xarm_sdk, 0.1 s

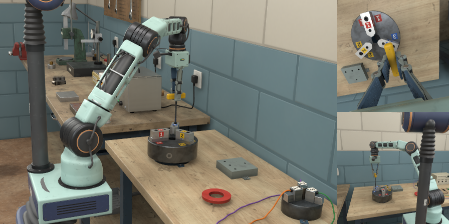R 484 318 246, 1 0 -100, -4 100 0, 16. Base. Camera -259 -1382 690, 37 89 -27, 93 -38 3
arm.set_servo_cartesian([483.6, 317.7, 246.0, -179.8, 0.8, -177.6])
arm.set_gripper_position(101)
base.move(0.0, 0.0, 0.0)

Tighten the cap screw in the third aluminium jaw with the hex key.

arm.set_servo_cartesian([483.6, 317.6, 242.5, -179.9, 0.7, -177.8])
arm.set_gripper_position(0)
